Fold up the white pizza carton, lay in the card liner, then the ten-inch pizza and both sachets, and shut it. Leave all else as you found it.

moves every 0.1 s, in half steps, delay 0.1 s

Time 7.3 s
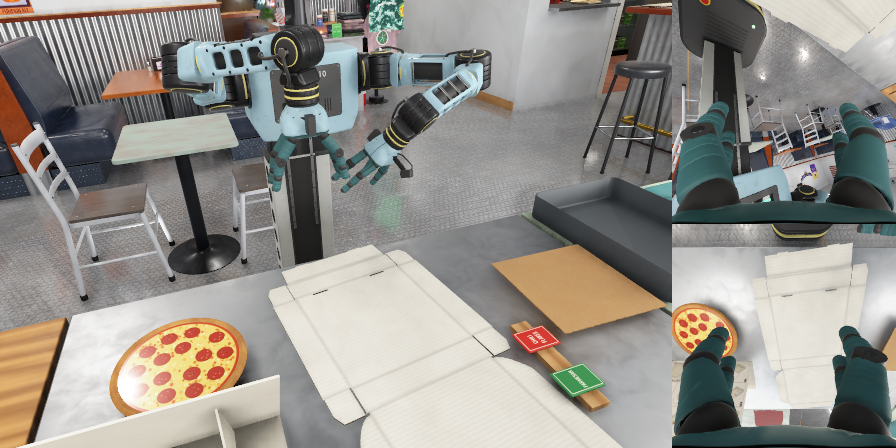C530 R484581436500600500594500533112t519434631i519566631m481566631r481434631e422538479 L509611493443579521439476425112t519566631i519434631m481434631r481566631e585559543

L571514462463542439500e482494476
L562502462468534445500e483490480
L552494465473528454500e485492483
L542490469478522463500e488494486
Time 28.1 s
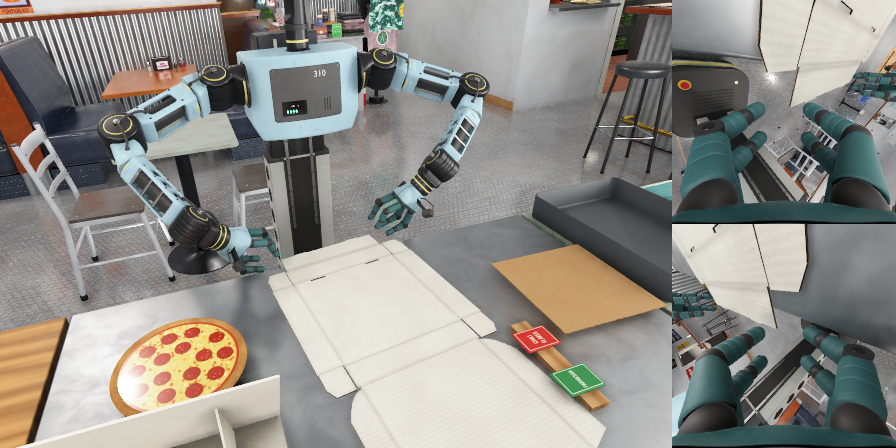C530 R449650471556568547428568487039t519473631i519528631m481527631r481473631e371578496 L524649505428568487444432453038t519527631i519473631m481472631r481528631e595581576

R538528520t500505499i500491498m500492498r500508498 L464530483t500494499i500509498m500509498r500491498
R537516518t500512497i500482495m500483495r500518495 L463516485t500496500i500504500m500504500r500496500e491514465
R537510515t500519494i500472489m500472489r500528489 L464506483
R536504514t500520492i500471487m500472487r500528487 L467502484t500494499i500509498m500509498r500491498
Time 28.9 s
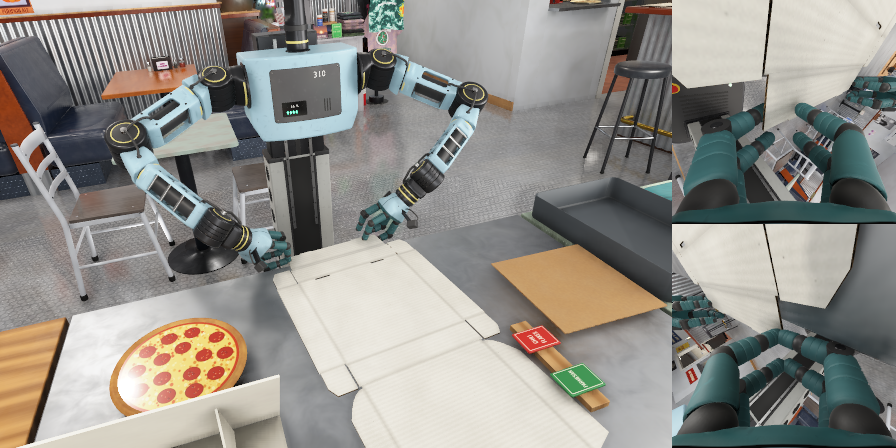C530 R460654476556568547428568487000t519492626i519501623m481505625r481495625e375582493 L513654500428568487444432453021t519519631i519481630m481482630r481518630e591586566

R507500505t500497502i500506504m500502502r500498502 Lt500495500i500498500m500504500r500495500
Rt500496502i500507504m500504502r500496502 L496500501t500501500m500505500r500495500
Rt500500501i500504503m500501501r500500501 Lm500505500r500495500
R503500503 Lm500505500r500495500
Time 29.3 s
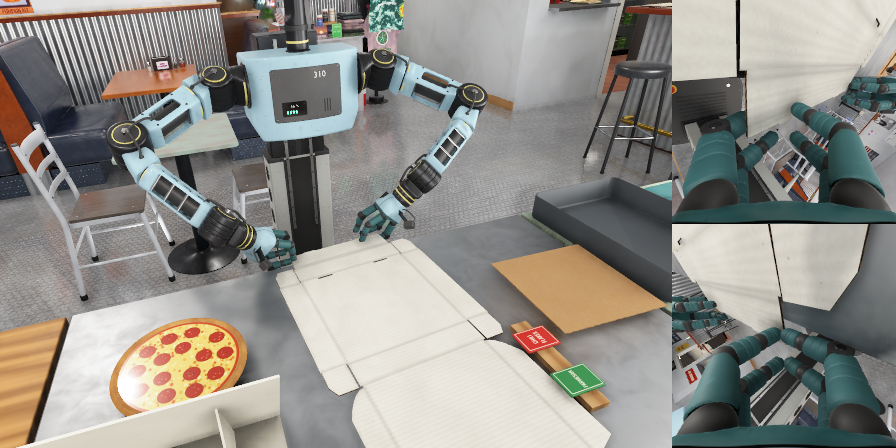C530 R462654477556568546428568487000t519489629i519505627m481508628r481492628e376582492 L512654499428568487444432453021t519515631i519478632m481487631r481514631e591587565

Ri500500501m500499500 L498498501m500505500r500495500
Ri500499500m500498500r500502500 L498498501m500505500r500495500
R500500503t500502500i500498500 Lm500505500r500495500
R500500506m500498500 L498498504t500493497i500512496m500509495r500490495
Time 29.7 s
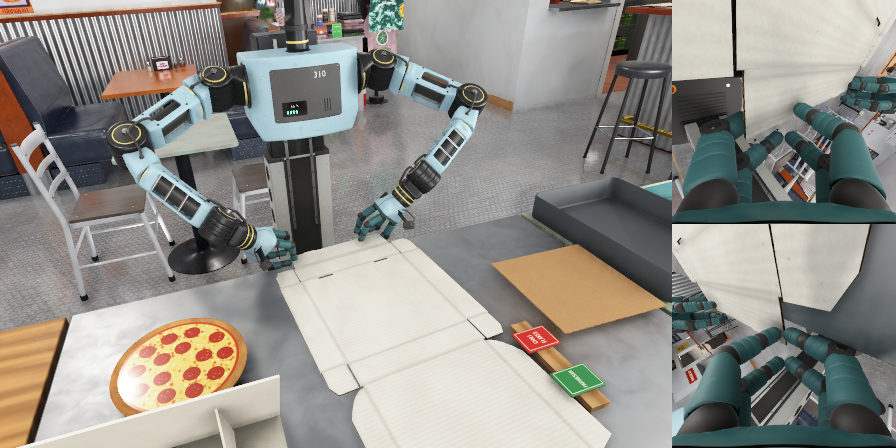C530 R462654477556568547428568487001t519490629i519507628m481508628r481493628e376583492 L511654499428568487444432453023t519517631i519478631m481492631r481508631e591587565

R499500517500500500500m500498500 L501498513t500487495i500522492m500518490r500482490
R501500534500502500500i500498500m500497500r500502500 L502500527500502500500t500489496i500518493m500516491r500484490
R502500560500504500500t500503499r500503499 L504500550500506500500t500488495m500517490r500483490
R502500584500508500500 L505502570500508497500t500485494i500514495m500520488r500480488
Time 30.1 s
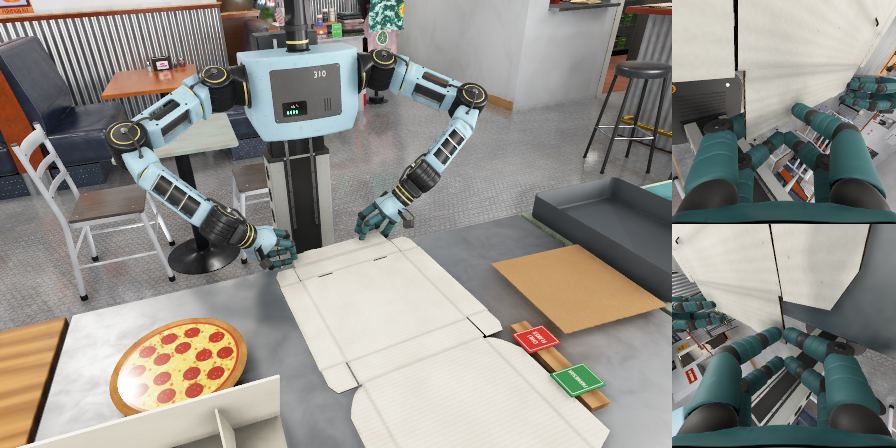C530 R462654479557568546428568487000t519490630i519507628m481507629r481493629e375582493 L512654501427567486444431454012t518515630i519487628m481495630r481505630e591586567

R500500603500510500500i500497499m500497499 L506502585502510496500t500482492i500516493m500523485r500477485
R501498613500510500500 L508502594503512497500t500480491i500519491m500526482r500473482
R503498612502510499500i500496499 L510502593503512497500t500478489i500522489m500529479r500471479
R502498602502508499500t500502500i500497499r500504499 L509502586503512497500t500476487i500524487m500531476r500468475
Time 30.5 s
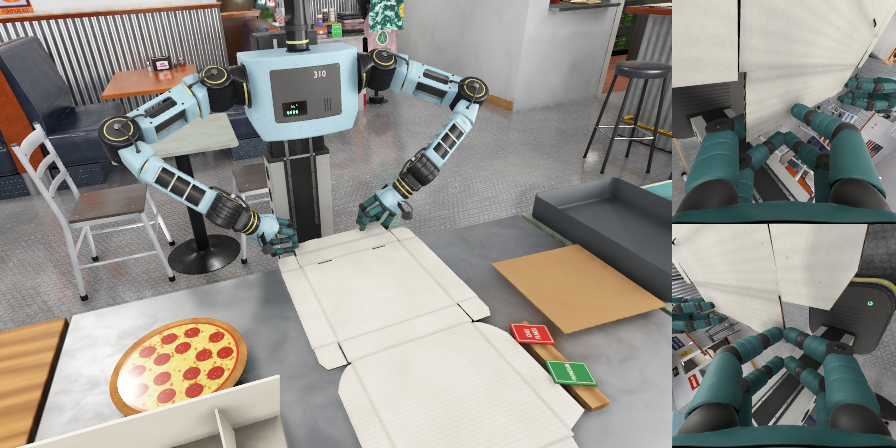C530 R462654495559569542427568490000t519492629i519507629m481507629r481493629e368580499 L513654514427567489443430457009t518514629i519489627m481495630r481505630e594584576

R502498581502506499500 L507502568i500523488
R500498558502504499500r500503499e491490508 L504502550505508496500t501483492i500517492m500525483r500475483
R499498533t500497500i500502500m500501500r500499500e495494504 L504502531t500495499i500506498m500509496r500491496
Rt500490501i500510502m500510501r500490501e498496501 Lt500502501i500499500m500499500r500501500
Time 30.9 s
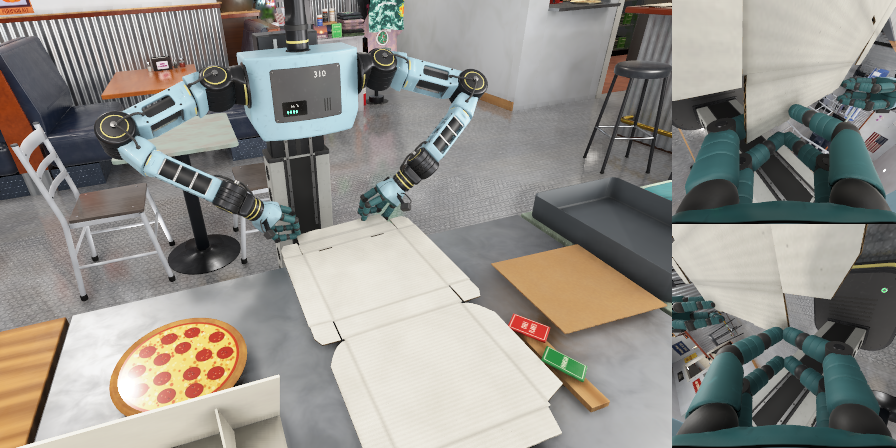C530 R463654510561569540427568494000t519493630i519506629m481507629r481493629e364579503 L514654526426566492441430460006t518512628i519490627m481495630r481505630e595580584

Rt500486502i500515503m500515502r500485502 Lt500504501i500497500m500497500r500503500
Ri500514502 Lt500506501i500495500m500495500r500505500
R498500501m500509501r500491501 L501500502t500510501i500489501m500486500r500514500
Lt500511502i500486503m500486501
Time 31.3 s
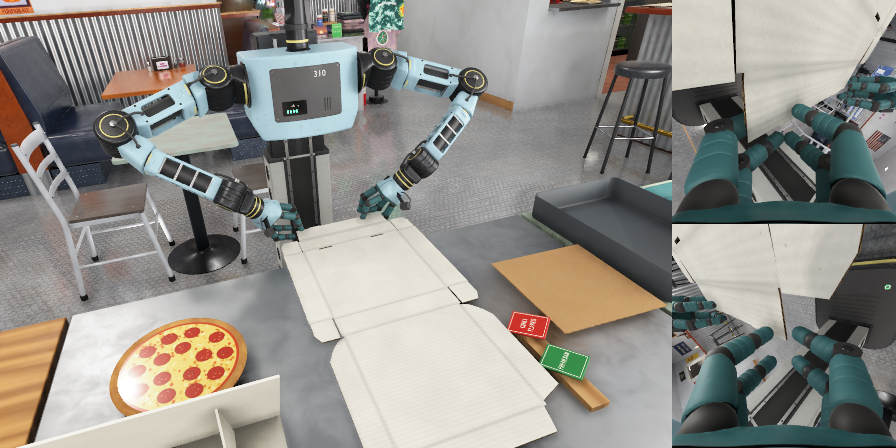C530 R463654512561568540427568494022t519480631i519518631m481518631r481482631e364578503 L514654528426567494440431460014t518516629i519486628m481492630r481508630e595580584

Rm500502500r500498500 Li500487503r500510501
Lt501500501i500493502r500505501
R498500501 L501500502t501497500i500499501m500497500
R496498501 L503500503i500505500r500502500
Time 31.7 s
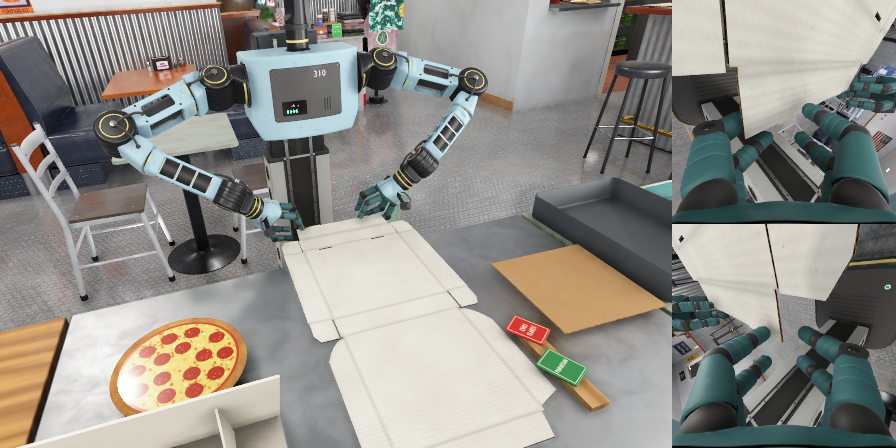C530 R463654512561568540427568494028t519478632i519522631m481522631r481478631e364578503 L514654528427568495439431460037t518526631i519473631m481479631r481521631e595580584

R494498500 L504498505t500498500
R490498498t500499500i500501500m500501500r500499500 L511496506t500502500i500501500m500497500r500504500
R474496488 L542488514497500497500
R456492480t500498500i500501500r500499500 L575474522495502494500t500505500i500495500m500495500r500505500
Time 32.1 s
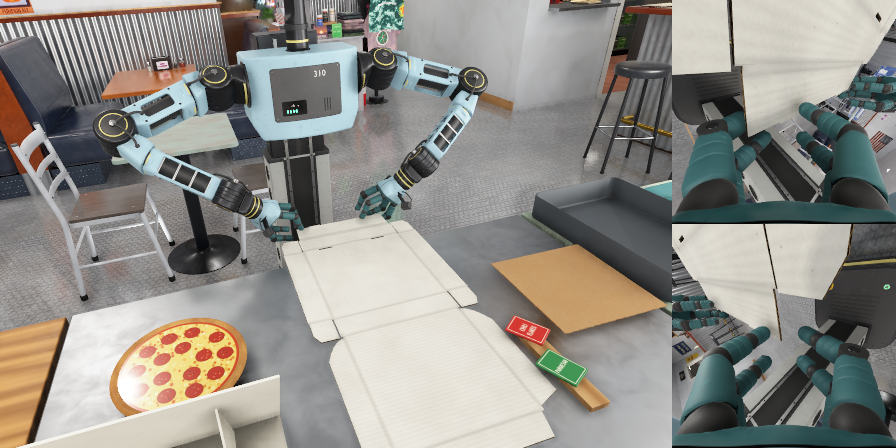C530 R462654511561568540427568494028t519478632i519523631m481523631r481477631e364578504 L515654529427568495439432460031t519523631i519476631m481477631r481523631e595579585

R448480474m500501500 L583444515491506487500i500496500r500504500
R454466471500502503500i500501500m500501500r500499500 L571418499486510481500t500505500i500494500m500494500r500506500
R472452471501512507500 L559418461480514475500t500504500
R492444473502522514500t500499500i500502500m500501500r500498500 L554434428479514473500t500505500i500495500m500494500r500505500
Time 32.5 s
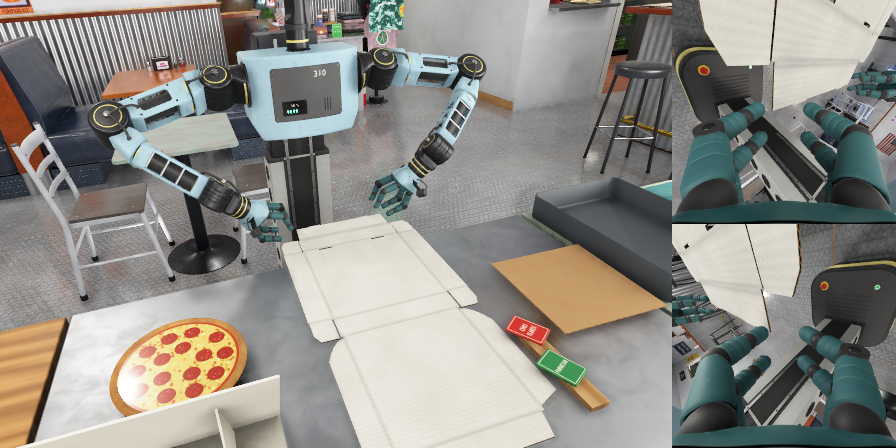C530 R454651507561568540427568495031t519476632i519523631m481524631r481477631e359573508 L528646530431572493434434465040t519528631i519472631m481472631r481528631e596570595

R518448469504532520500m500501500 L554456404479514473500t500504500i500496500r500504500
R534458463504536523500t500498500m500502500 L553474397479514473500t500505500i500494500m500494500r500506500
R548470458503538524500 L542498421479514473500t500505500
R552480457503538524500i500501500r500499500 L529518451480512475500t500503500
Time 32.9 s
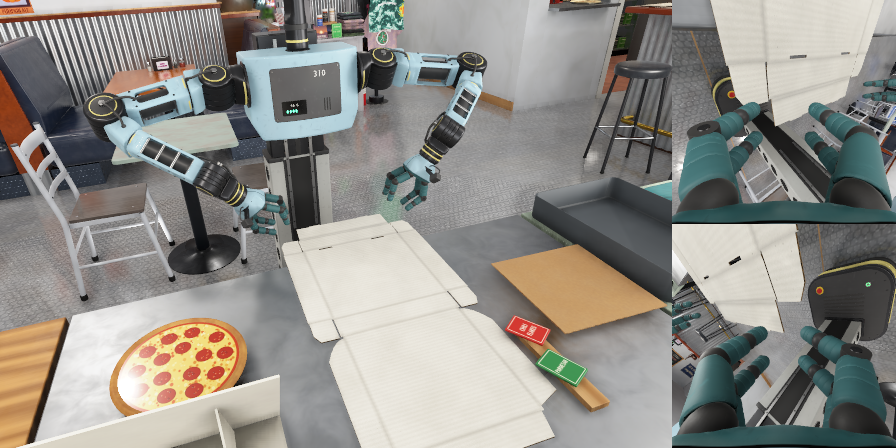C530 R455642501559574531420560508034t519475632i519525631m481525631r481475631e358570510 L538637516443581489421442479051t519534631i519467631m481466631r481533631e597570590

R555484457503538524500 L513520478484508482500m500498500
R555488457503538524500t500499500i500501500m500501500r500498500 L505512493491504489500
R557488456503540524500i500501500r500499500e554512437
R557488456503540524500i500502500m500502500r500499500
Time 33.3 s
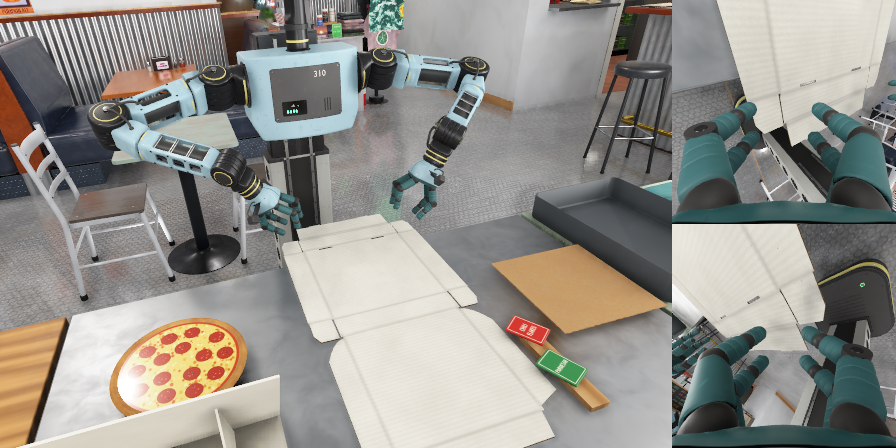C530 R464640493553582521416547528036t519474632i519526631m481526631r481474631e364573501 L542640509452586484414450489057t519537631i519464631m481463631r481536631e597572586

R555488454503540524500r500499500
R555488454503538524500t500499500
R557486456501538523500r500499500
R557486456501538523500t500498500i500501500m500501500r500498500
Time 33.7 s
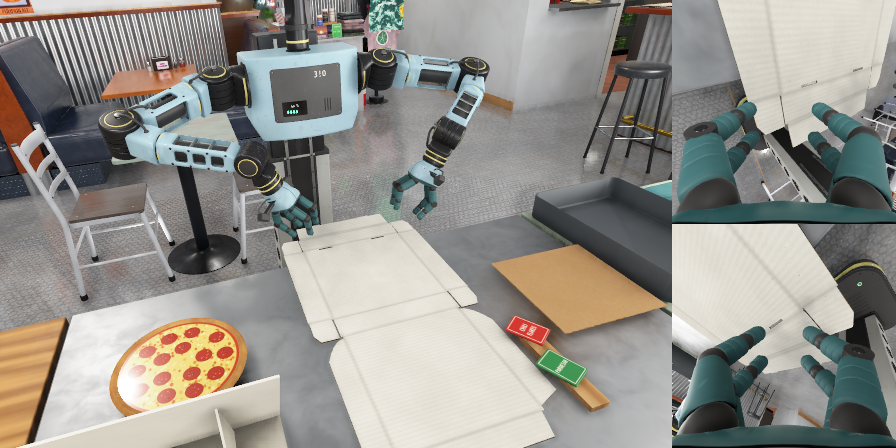C530 R474638484544589511419534548038t519473632i519528631m481528631r481473631e376575490 L542640509453587484414451489057t519537631i519464631m481463631r481536631e597572586

R557486456503540524500
R557488456503540524500i500502500m500502500
R557488456503538524500
R555490454503538524500t500499500r500499500
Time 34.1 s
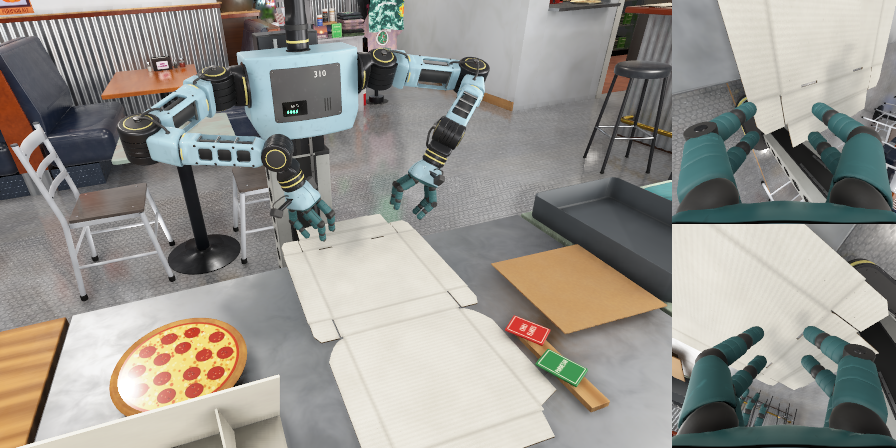C530 R484636476532595504429521567041t519471632i519528631m481528631r481471631e391575481 L542640509453587484414451489057t519537631i519464631m481463631r481536631e597572586

R554496455503538524500
R551506458501538523500t500498500i500501500m500501500r500498500
R539528469500538524500
R524546482500538524500i500502500m500502500r500498500
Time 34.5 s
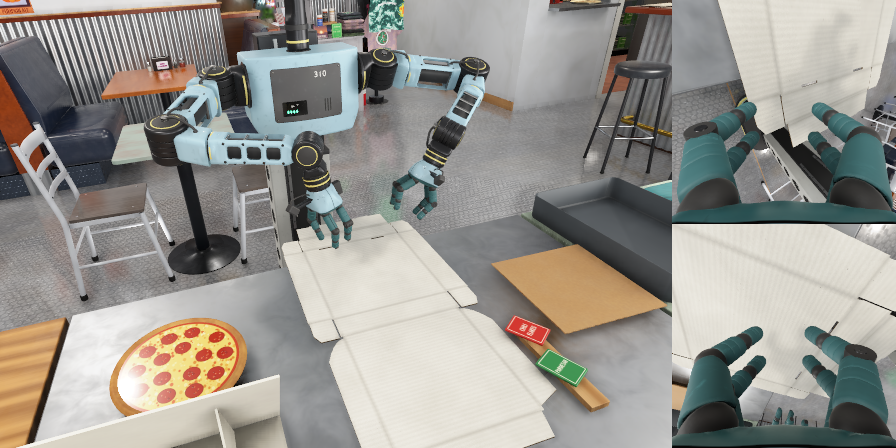C530 R494636468518598501443509582043t519470632i519530631m481530631r481471631e408575476 L542640509453587484414451489057t519537631i519464631m481463631r481536631e597572586

R512552492503538524500
R504542499501536523500
R498526501500524516500
hold
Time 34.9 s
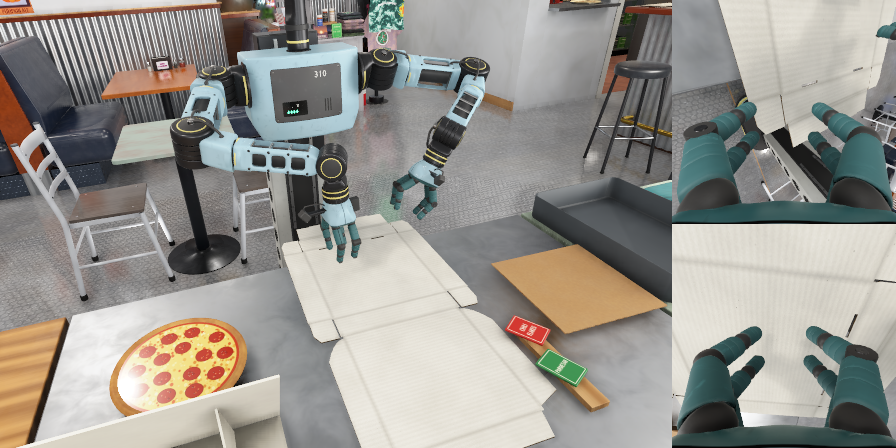C530 R497643465503600500463501593045t519469632i519531631m481531631r481469631e420577476 L542640509453587484414451489057t519537631i519464631m481463631r481536631e597572586

hold
hold
hold
hold
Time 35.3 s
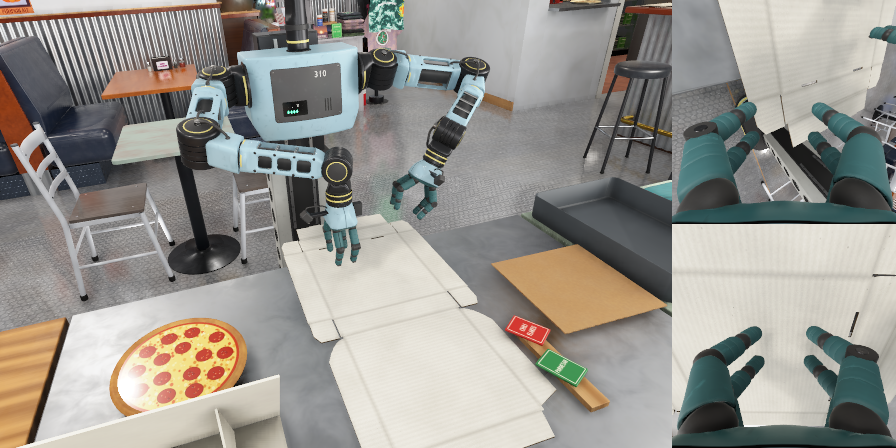C530 R497645465500600500467500595046t519469632i519531631m481531631r481469631e422577476 L542640509453587484414451489057t519537631i519464631m481463631r481536631e597572586

hold
R497500500
hold
hold
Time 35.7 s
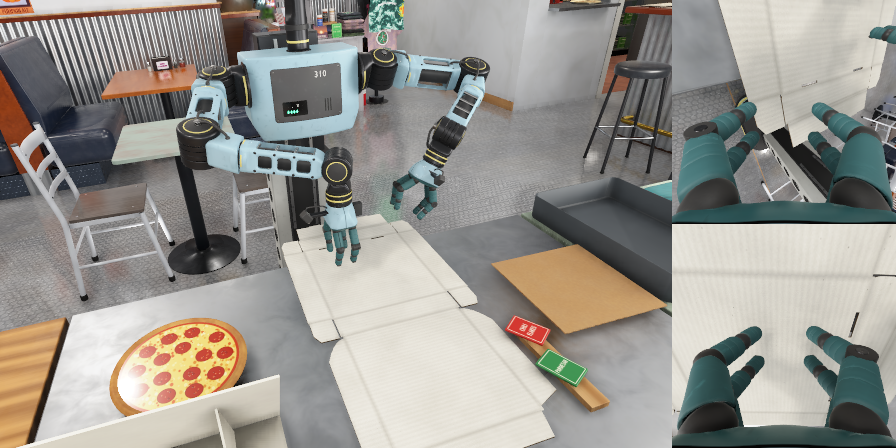C530 R497645465500600500467500594046t519469632i519531631m481531631r481469631e422577476 L542640509452586484414451489057t519537631i519464631m481463631r481536631e597572586

R517524501500504500500 L507528499e501502492
R532548504500506500500 L517556495500502500500
R532558504500506500500 L523578493500504500500
R518548503 L519578491
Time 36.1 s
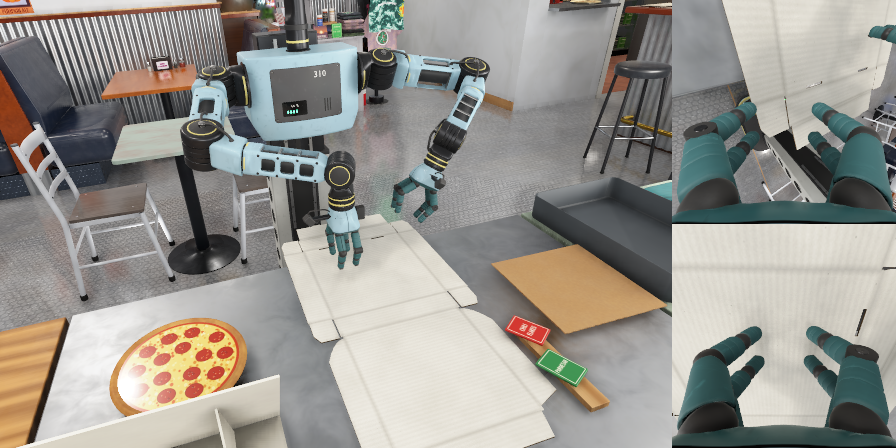C530 R499649465500600500469500595046t519469632i519531631m481531631r481469631e425579477 L543644509452586484414450489057t519537631i519464631m481463631r481537631e597573585

R504530502 L487554488
L456524483499502498500
Rt500499500 L456496483
L475478490
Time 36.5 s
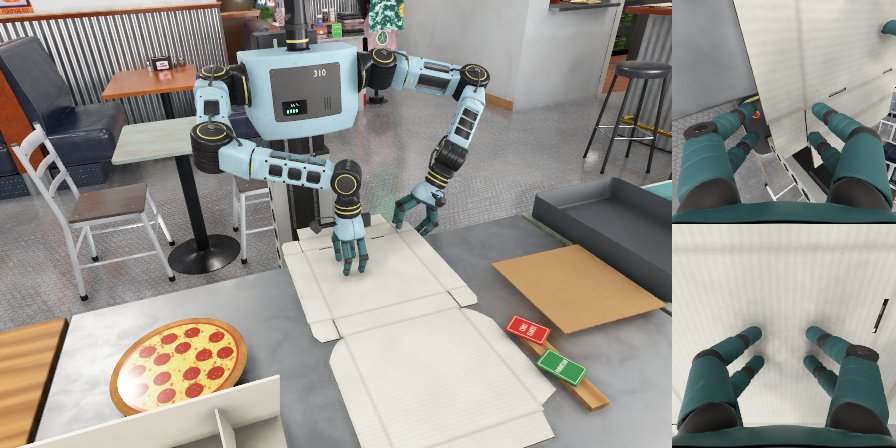C530 R501652465500600499470501596045t519469631i519530631m481530631r481469631e428581478 L542654507452586485414450491057t519537631i519464631m481463631r481537631e596577580

Rt499499500 L490464495
L492454497500500500500
L488452495i500505500
Ri500501501m500501501 L482450492i500508500
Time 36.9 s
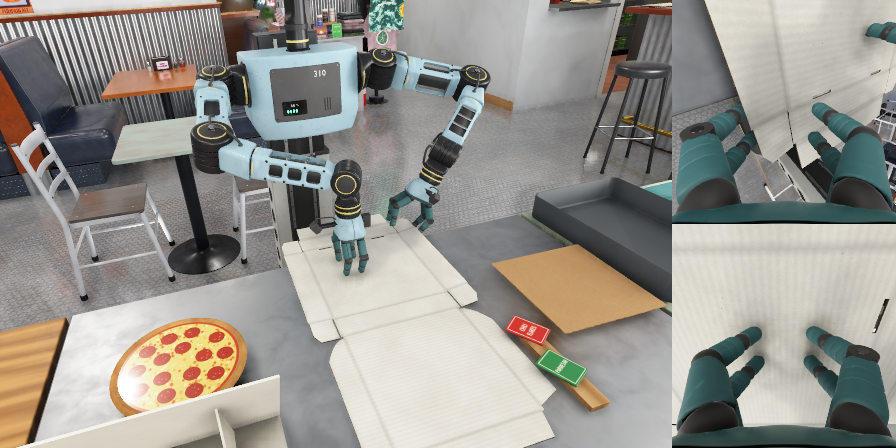C530 R502652465500600500470500596045t519469631i519531631m481531631r481469631e428581478 L539650506452586485414450491063t519537631i519457631m481463631r481537631e596577579

L475454490i500511500
Rt500498501r500499501 L468458488i500512499
L461466486i500514499m500501500
L457472484i500515499
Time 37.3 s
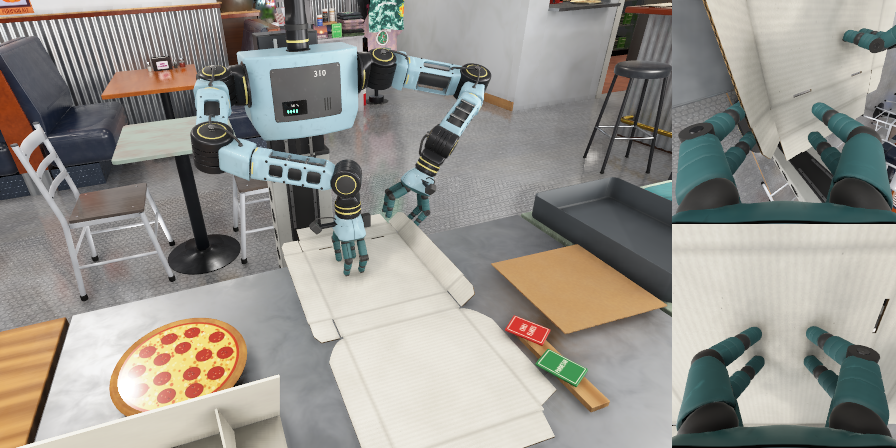C530 R502652465500600500470500596045t518469631i519531631m481531631r481469631e428581478 L536643505452586485414450491065t519537631i519456631m481462631r481537631e596576578

Ri500502501 L451480484i500516499m500502500
L450490483i500518499
L449500484i500519498e493508461
Rt500497500 L451508484i500519498m500502500
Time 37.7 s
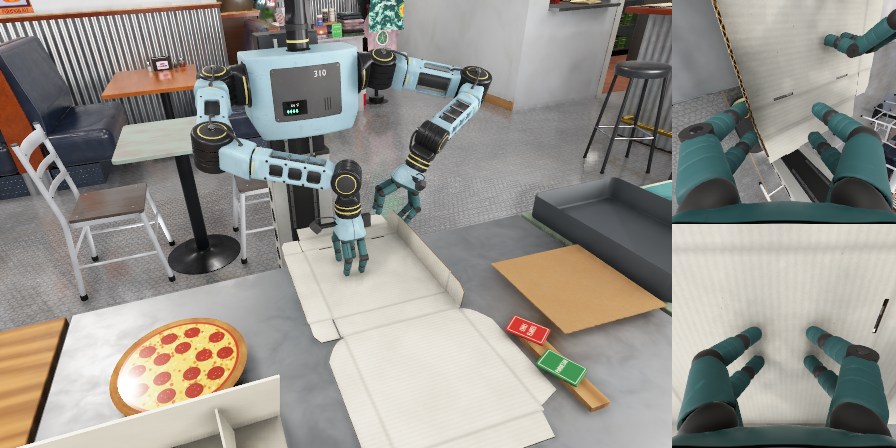C530 R502652465500600500470500595045t519469631i519531631m481531631r481469631e428581478 L529640503452587485413451490064t519537631i519457631m481462631r481537631e595577573

Rm500502501 L465506488i500519498m500501500
Rm500502502 L482502495500502500500t500503500i500516499m500498500r500503500
Rt500498501 L503494503502498493500i500514499
L519488510505496485500t500505500i500509500m500495500r500505500
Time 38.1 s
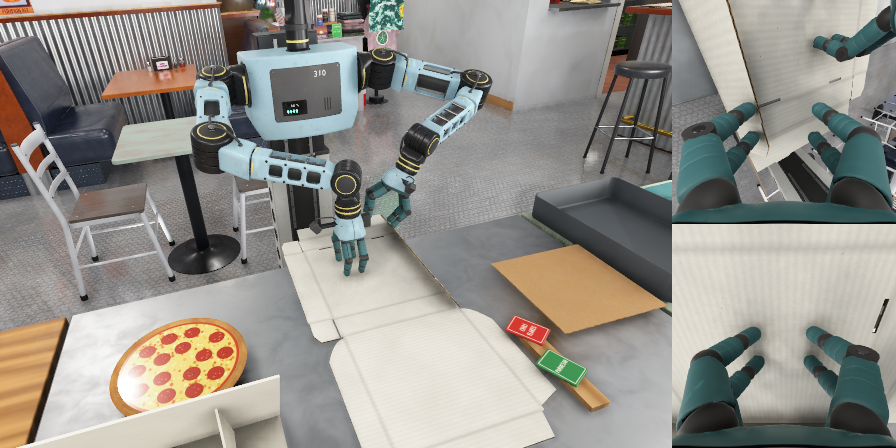C530 R502652465500600500470500595046t519468631i519531631m481531631r481469631e428581478 L523640501453587485413451491057t519537631i519464630m481463631r481537631e594578568

L529488515507494481500i500505500
Rr500498501 L533492522510492478500t500504500i500500501m500495500r500505500
L529500527510492478500t500503500i500497501m500496500r500504500
Ri500503501 L526506533511492477500t500504500i500493501m500496500r500504500
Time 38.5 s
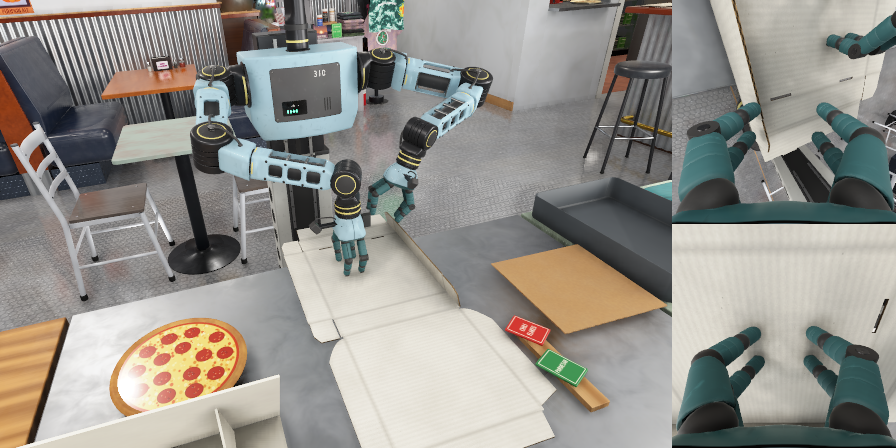C530 R502652465500600500470500595046t519468631i519531631m481531631r481469631e428581478 L527639503462592487409461486058t519542631i519468631m481459631r481542631e595576569

L519514537511492477500t500504500i500491501m500496500r500504500
Rm500503501 L513520536511492477500t500504500i500489500m500496500r500504500
L499524533510492478500t500504500i500488500m500495500r500505500
Rt500499500 L487526527510494478500t500505500i500490499m500494500r500506500
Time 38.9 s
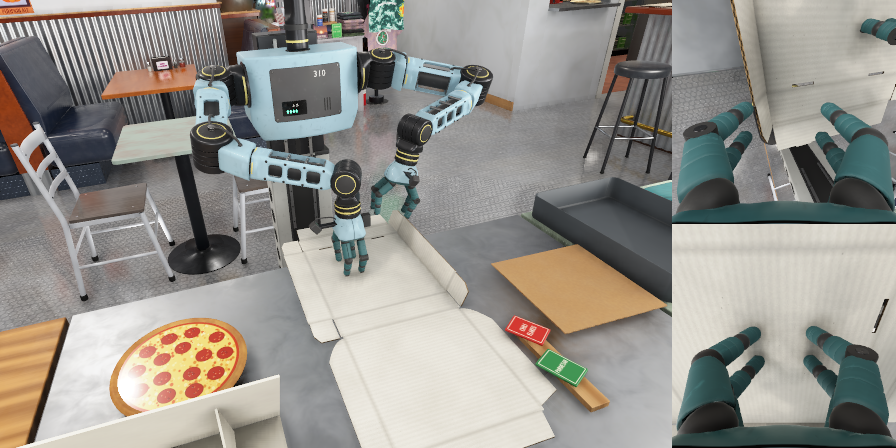C530 R502652465500600500470500595046t519468631i519531631m481531631r481469631e428581478 L531641509476597491406474479072t519547631i519458632m481454631r481546631e595575570

L477528523509492476500i500493499
L470530518510492475500t500505500i500494499m500494500r500505500
L466530516510492475500m500496500
L464526513510494478500
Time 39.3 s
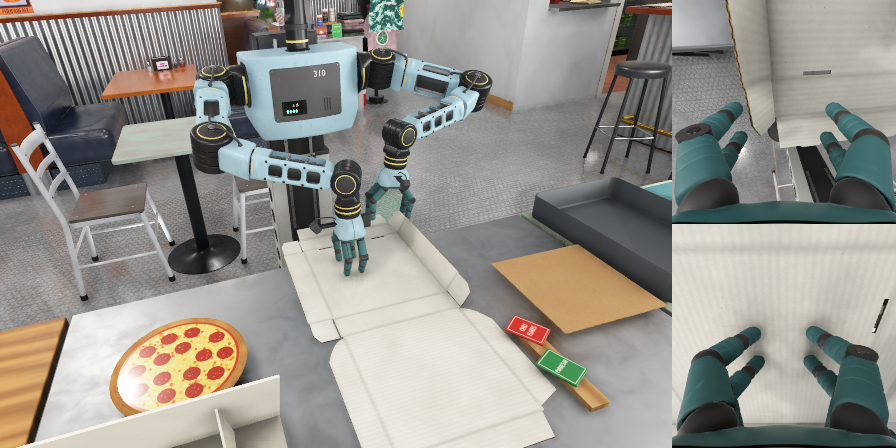C530 R502652465500600500470500595046t519468631i519531631m481531631r481469631e428581478 L529646514490599495404489474087t519552631i519448631m481448631r481552631e593578563

Rm500503501 L458512507507496486500
Rr500497501 L457494500
L454482490
L456478480
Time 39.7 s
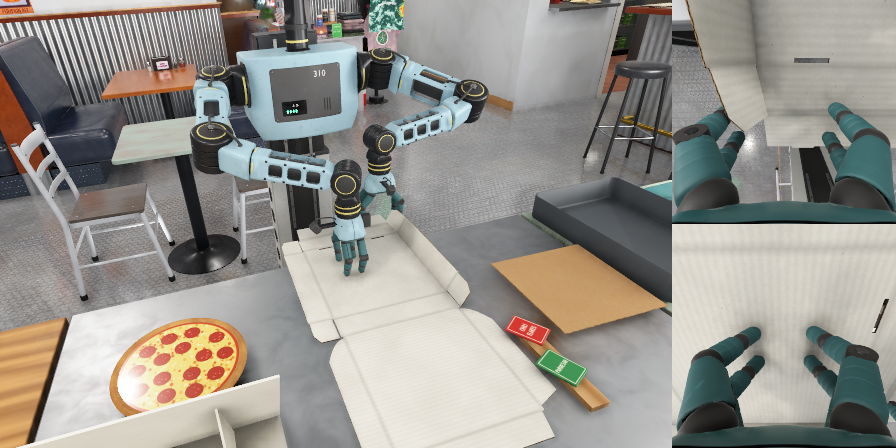C530 R502652465500600500470500595046t519468631i519531631m481531631r481469631e428581478 L522648516500600500404500470093t519554631i519445631m481446631r481554631e588582553

Ri500504501 L461478471500500500500i500501501e471496451
L467480462i500502501
Rt500500501 L476482455
Rm500504501 L488486450
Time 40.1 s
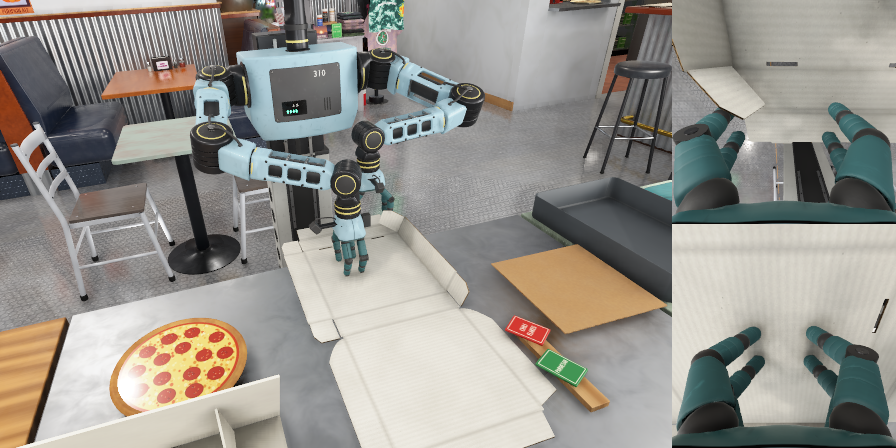C530 R502652465500600500470500595046t519468631i519531631m481531631r481469631e428581478 L515645511500600500405500470094t519554631i519444631m481446631r481554631e583582545

L498492446i500503501
L508496445
Rt500499500r500496500 L519500449
L526504453i500501500
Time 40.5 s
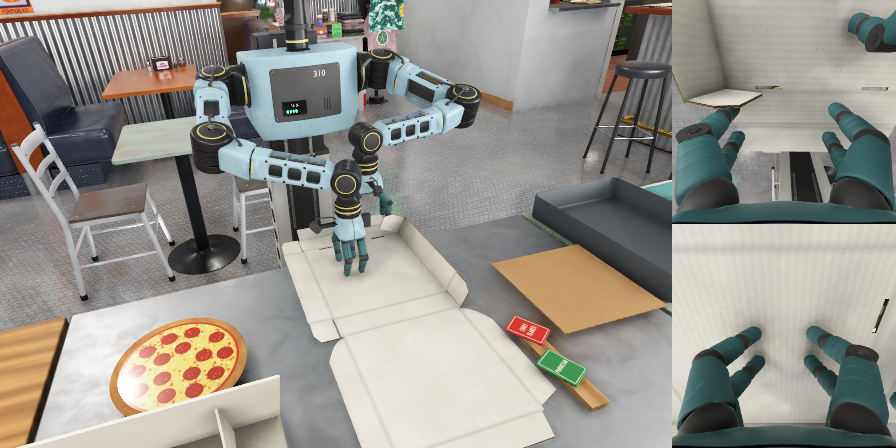C530 R502652465500600500470500595046t519469631i519531631m481531631r481470631e428581478 L514643502500600500405500470092t519554631i519446632m481446631r481554631e580581540

Ri500504500 L535510461
L539514469
Rm500504500 L531512481
L517500493499500498500i500499499
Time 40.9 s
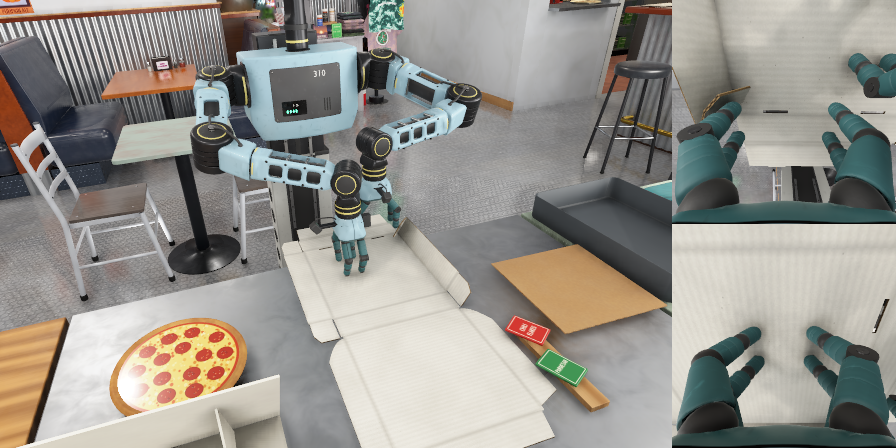C530 R502652465500600500470500595046t519469631i519531631m481531631r481469631e428581478 L519644495500600500405500470091t519554631i519447632m481446631r481554631e580581540

Rr500496501 L514464509495500497500i500498499
Ri500503501 L520428520489500496500
Rm500503501 L549420516485500495500
L579434502485500495500i500498500
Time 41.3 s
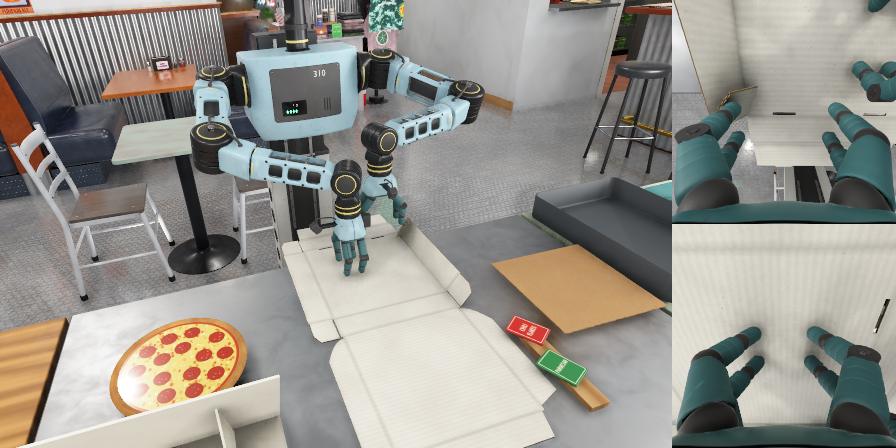C530 R502652465500600500470500595047t519469631i519532631m481531631r481469631e428581478 L523639495501600497405500470091t519554631i519447631m481446631r481554631e583578543

L593462472485500495500i500499500
L589482443485500495500
Rm500504502 L568498414485500495500
L548504394483500493500
